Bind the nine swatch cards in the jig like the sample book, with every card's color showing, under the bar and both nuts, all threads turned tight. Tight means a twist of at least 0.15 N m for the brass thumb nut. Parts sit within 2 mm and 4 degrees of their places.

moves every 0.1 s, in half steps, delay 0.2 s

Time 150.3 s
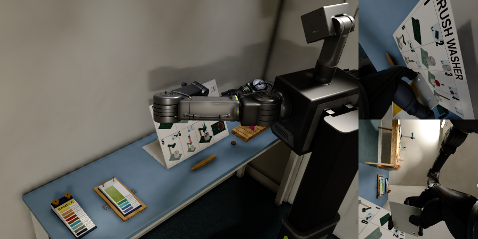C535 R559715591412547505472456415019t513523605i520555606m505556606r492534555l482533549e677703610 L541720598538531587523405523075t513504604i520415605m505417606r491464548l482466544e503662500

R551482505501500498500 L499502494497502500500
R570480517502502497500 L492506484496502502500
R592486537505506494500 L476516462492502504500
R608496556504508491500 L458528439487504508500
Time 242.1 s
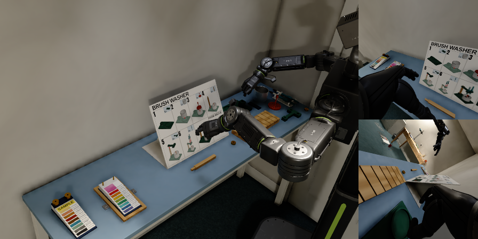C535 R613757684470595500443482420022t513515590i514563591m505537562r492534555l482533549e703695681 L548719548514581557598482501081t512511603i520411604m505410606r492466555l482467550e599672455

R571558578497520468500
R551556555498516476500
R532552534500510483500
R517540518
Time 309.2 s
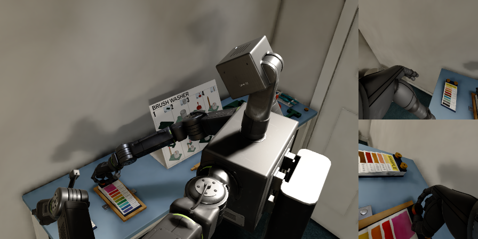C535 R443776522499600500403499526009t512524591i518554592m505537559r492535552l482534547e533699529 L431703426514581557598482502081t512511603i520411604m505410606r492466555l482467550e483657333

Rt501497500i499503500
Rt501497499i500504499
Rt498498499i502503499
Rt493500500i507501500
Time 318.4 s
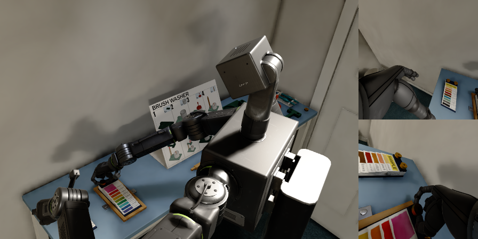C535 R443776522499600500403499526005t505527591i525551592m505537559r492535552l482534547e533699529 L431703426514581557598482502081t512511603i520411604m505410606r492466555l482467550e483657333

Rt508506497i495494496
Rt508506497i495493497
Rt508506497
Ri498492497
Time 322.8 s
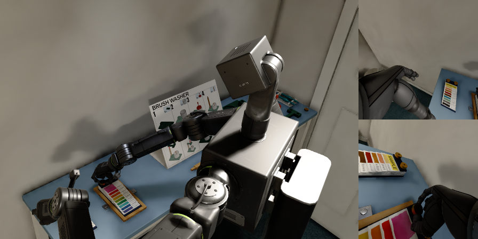C535 R443776522499600500403499526009t513524591i517554593m505537559r492535552l482534547e533699529 L431703426514581557598482502081t512511603i520411604m505410606r492466555l482467550e483657333

Rt502497499i499504499
Rt501497499i499504499
Rt497498500i503503500
Rt491500500i508500500
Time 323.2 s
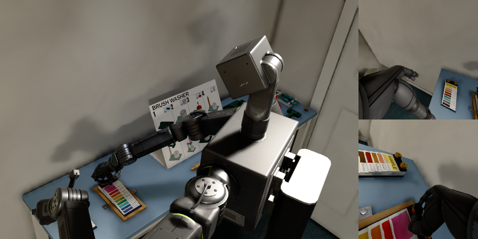C535 R443776522499600500403499526013t516521591i514556592m505537559r492535552l482534547e533699529 L431703426514581557598482502081t512511603i520411604m505410606r492466555l482467550e483657333

Rt487502500i511497500
Rt488503500i509496500
Rt495505500i504494500
Rt502508499i498492498
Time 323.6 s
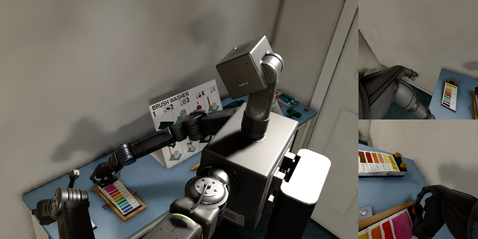C535 R443776522499600500403500526013t506521591i524556592m505537559r492535552l482534547e533699529 L431703426514581557598482502081t512511603i520411604m505410606r492466555l482467550e483657333

Rt506510498i495490497
Rt507507498
hold
Rt507505498i495494497
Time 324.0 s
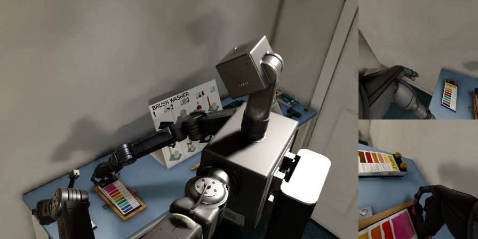C535 R443776522500600500403500526004t504527591i525550592m505537559r492535552l482534547e533699529 L431703426514581557598482502081t512511603i520411604m505410606r492466555l482467550e483657333

Rt507505498i494495497
Rt508505498
Rt509505497i495494496
Ri495494496
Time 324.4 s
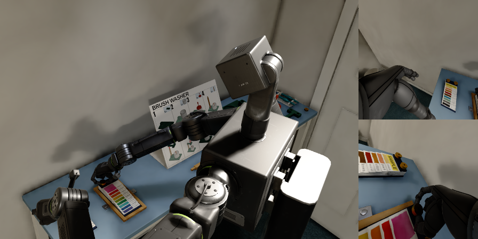C535 R443776522499600500403499526007t507525591i522552592m505537559r492535552l482534547e533699529 L431703426514581557598482502081t512511603i520411604m505410606r492466555l482467550e483657333

Rt508506497
Ri498492497
Rt503499500i499500500
Rt502498499i499503500
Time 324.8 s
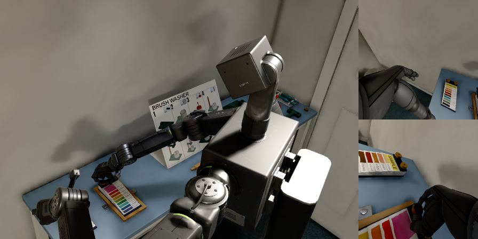C535 R443776522499600500403499526009t513524591i516554592m505537559r492535552l482534547e533699529 L431703426514581557598482502081t512511603i520411604m505410606r492466555l482467550e483657333

Rt501497499i499504499
Rt499498499i501503499
Rt493499500i506501500
Rt489501500i511498500
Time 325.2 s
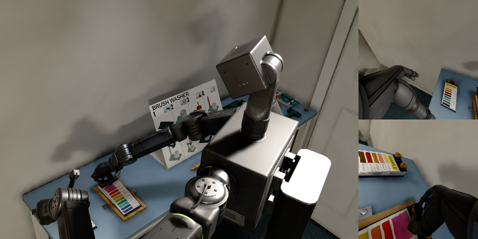C535 R443776522499600500403499526014t516521591i514557592m505537559r492535552l482534547e533699529 L431703426514581557598482502081t512511603i520411604m505410606r492466555l482467550e483657333

Rt488503500i511496500
Rt492504500i506495500
Rt499506499i500493499
Rt505509499i496491498
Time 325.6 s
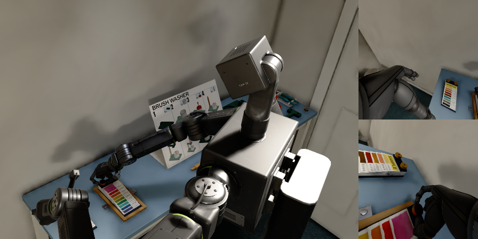C535 R443776522499600500403499526012t504522591i525555592m505537559r492535552l482534547e533699529 L431703426514581557598482502081t512511603i520411604m505410606r492466555l482467550e483657333

Rt506509498i495491497
Rt506506499
Rt506505498i495494497
Rt507505498
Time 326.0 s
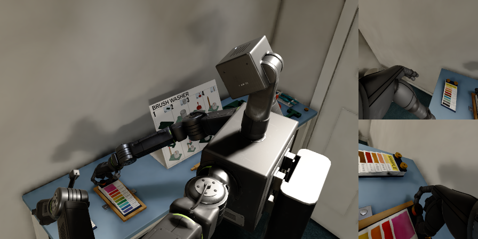C535 R443776522500600500403500526004t504527591i525550592m505537559r492535552l482534547e533699529 L431703426514581557598482502081t512511603i520411604m505410606r492466555l482467550e483657333

Rt508505498i495495497
Rt508505498i495494497
Rt509506497i495494496
Rt508506497i495493497
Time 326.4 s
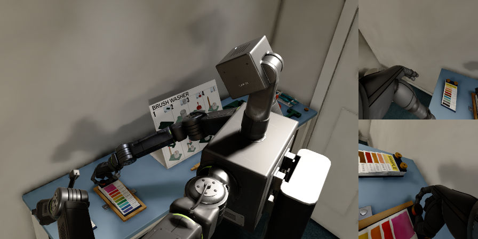C535 R443776522500600500403500526007t507525591i522552592m505537559r492535552l482534547e533699529 L431703426514581557598482502081t512511603i520411604m505410606r492466555l482467550e483657333

Rt507507497
hold
Rt503499499i499501499
Rt502497499i499504499
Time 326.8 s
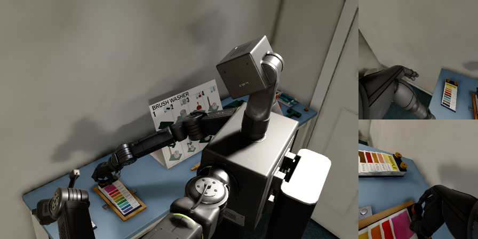C535 R443776522499600500403499526009t514524591i515554593m505537559r492535552l482534547e533699529 L431703426514581557598482502081t512511603i520411604m505410606r492466555l482467550e483657333

R503500500t500497499
Rt496498500i504502500
Rt490500500i509499500
Rt488502500i512497500
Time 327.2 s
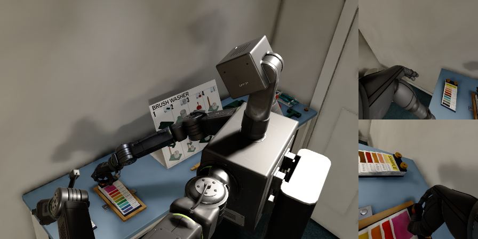C535 R443776522499600500403499526014t516520590i514557592m505537559r492535552l482534547e533699529 L431703426514581557598482502081t512511603i520411604m505410606r492466555l482467550e483657333

Rt490504500i508496500
Rt496506500i502494500
Rt502508499i497492498
Rt506509498i495490497
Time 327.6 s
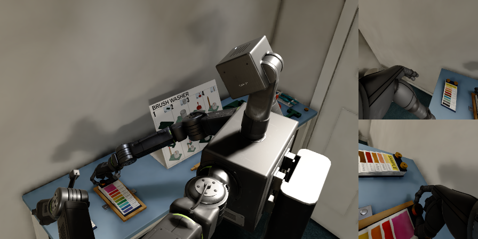C535 R443776522499600500403499526010t503523591i526554592m505537559r492535552l482534547e533699529 L431703426514581557598482502081t512511603i520411604m505410606r492466555l482467550e483657333

Rt507506499i496493497
Ri496494497
Rt507505498i495494497
Rt507505498
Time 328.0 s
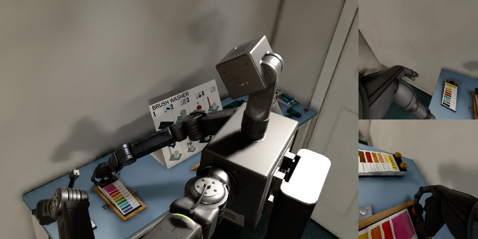C535 R443776522500600500403500526004t505527591i525550592m505537559r492535552l482534547e533699529 L431703426514581557598482502081t512511603i520411604m505410606r492466555l482467550e483657333

Rt508505497i494494496
Rt508506497i494494496
Rt509506497
Ri497493497
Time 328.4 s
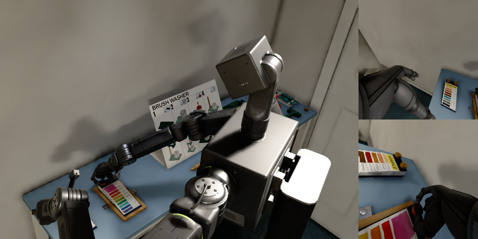C535 R443776522500600500403500526007t508525591i520553593m505537559r492535552l482534547e533699529 L431703426514581557598482502081t512511603i520411604m505410606r492466555l482467550e483657333

Rt506507497
Rt503499499i499500499
Rt502498499i499503499
Rt501497499i499504499
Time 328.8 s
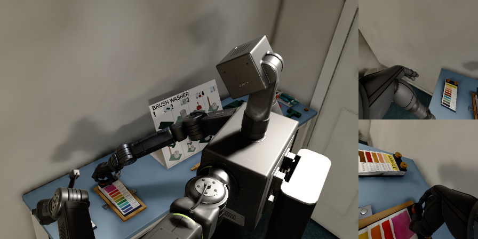C535 R443776523499600500403499526010t515523591i515554592m505537559r492535552l482534547e533699529 L431703426514581557598482502081t512511603i520411604m505410606r492466555l482467550e483657333

Rt498498500i502503500
Rt492499500i507501500
Rt488502500i511497500
Rt488503500i510496500
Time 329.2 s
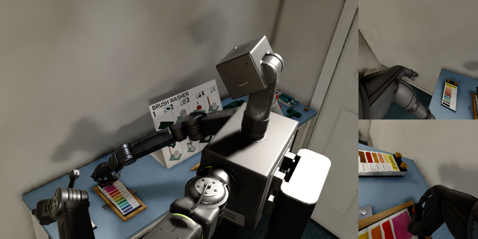C535 R443776522499600500403499526015t515520591i515558592m505537559r492535552l482534547e533699529 L431703426514581557598482502081t512511603i520411604m505410606r492466555l482467550e483657333

Rt494505500i505495500
Rt500507499i499493499
Rt505509498i495491497
Rt507507498i495492497
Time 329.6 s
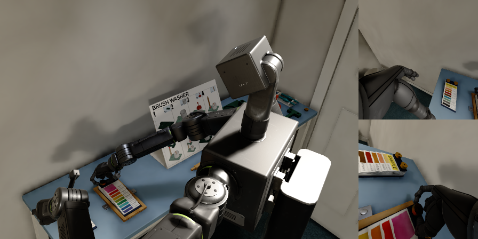C535 R443776522499600500403499526009t503524591i526553592m505537559r492535552l482534547e533699529 L431703426514581557598482502081t512511603i520411604m505410606r492466555l482467550e483657333

hold
Rt507505498
Rt507505498i496494497
Rt508505498i495494497
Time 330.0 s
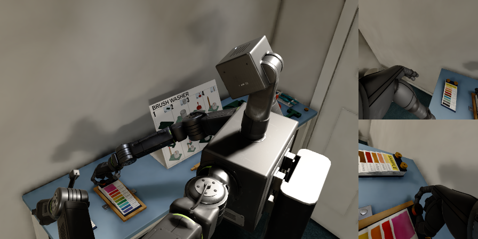C535 R443776522499600500403500526005t505526591i524551592m505537559r492535552l482534547e533699529 L431703426514581557598482502081t512511603i520411604m505410606r492466555l482467550e483657333

Rt508505498i494494497
Rt508506497i494494496
Rt508506497i495493497
hold
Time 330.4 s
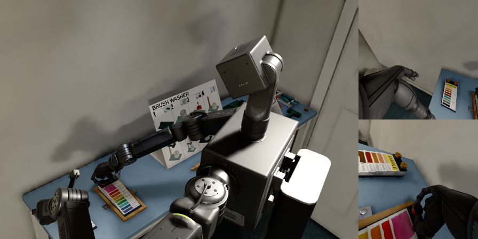C535 R443776522499600500403499526008t510525591i519553593m505537559r492535552l482534547e533699529 L431703426514581557598482502081t512511603i520411604m505410606r492466555l482467550e483657333

Rt503499499i498499499
Rt502498499i500502499
Rt502497499i500504499
Rt500498500
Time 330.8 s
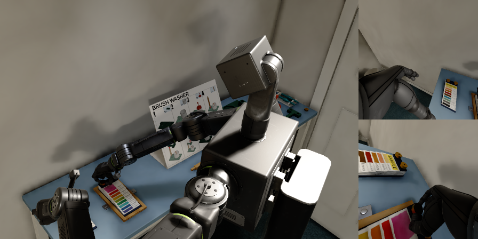C535 R443776522499600500403499526010t515523591i514555592m505537559r492535552l482534547e533699529 L431703426514581557598482502081t512511603i520411604m505410606r492466555l482467550e483657333

Rt495499500i505502500
Rt489501500i509499500
Rt487502500i512496500
Rt491504500i508495500
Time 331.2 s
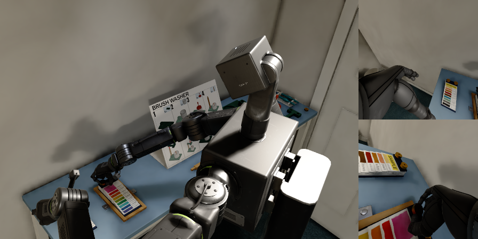C535 R443776522499600500403499526015t513520591i517558592m505537559r492535552l482534547e533699529 L431703426514581557598482502081t512511603i520411604m505410606r492466555l482467550e483657333

Rt498506499i502493499
Rt504509499i496491498
Rt506509498i494491497
Rt506506499
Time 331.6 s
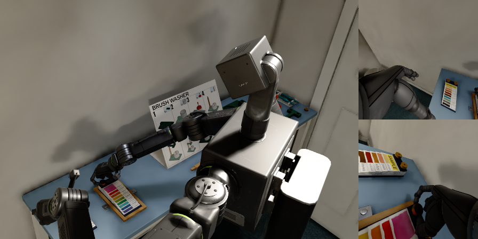C535 R443776522499600500403499526007t503525590i526552591m505537559r492535552l482534547e533699529 L431703426514581557598482502081t512511603i520411604m505410606r492466555l482467550e483657333

hold
Rt507505498i496494497
Rt508505498i495494497
Rt508505497i494494496
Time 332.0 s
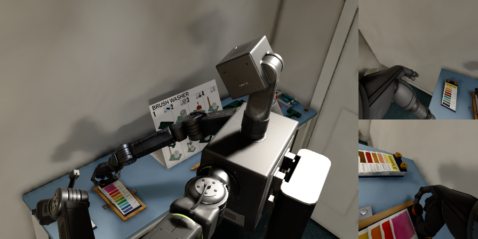C535 R443776522499600500403499526005t505527591i524551592m505537559r492535552l482534547e533699529 L431703426514581557598482502081t512511603i520411604m505410606r492466555l482467550e483657333

Rt508505497i494494497
Rt508506497
Rt507507497i497493497
Rt506507497
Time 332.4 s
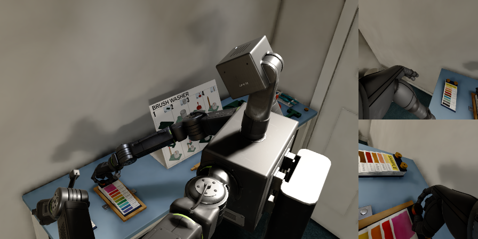C535 R443776522499600500403499526008t511524591i517554592m505537559r492535552l482534547e533699529 L431703426514581557598482502081t512511603i520411604m505410606r492466555l482467550e483657333

Rt503499499i499501499
Rt502497499i500504499
Rt501497499
Rt497498500i503503500
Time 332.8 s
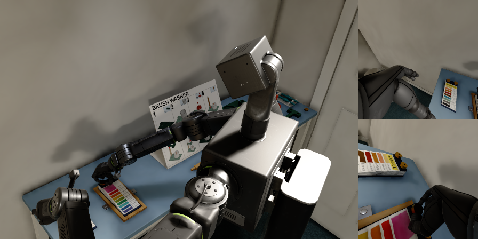C535 R443776523499600500403499526011t516522591i515555592m505537559r492535552l482534547e533699529 L431703426514581557598482502081t512511603i520411604m505410606r492466555l482467550e483657333

Rt491500500i508500500
Rt487502500i511497500
Rt488503500i509496500
Rt495505500i504494500
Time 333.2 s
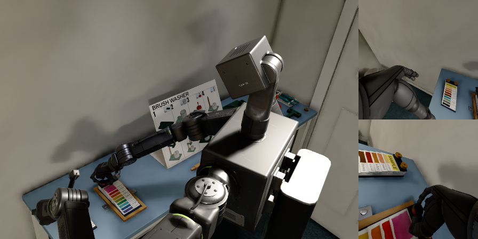C535 R443776522499600500403500526014t511520591i520558592m505537559r492535552l482534547e533699529 L431703426514581557598482502081t512511603i520411604m505410606r492466555l482467550e483657333

Rt501508499i498492499
Rt506510498i495490497
Rt507507498
Rt506505499i495494497
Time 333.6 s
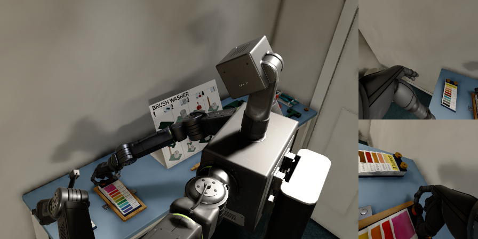C535 R443776522499600500403499526005t504526590i525551592m505537559r492535552l482534547e533699529 L431703426514581557598482502081t512511603i520411604m505410606r492466555l482467550e483657333

Rt507505498
Rt507505498i494495497
Rt508505498
Rt508505497i495494496
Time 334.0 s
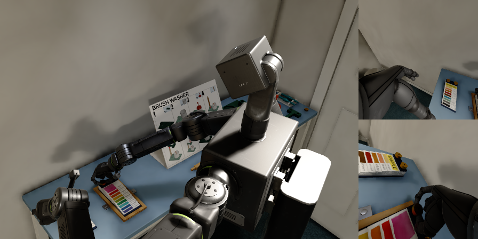C535 R443776522499600500403499526006t506526591i523551592m505537559r492535552l482534547e533699529 L431703426514581557598482502081t512511603i520411604m505410606r492466555l482467550e483657333

Rt508506497i496493497
Rt507506497i496493497
Rt507507497
Rt503499499i498500499
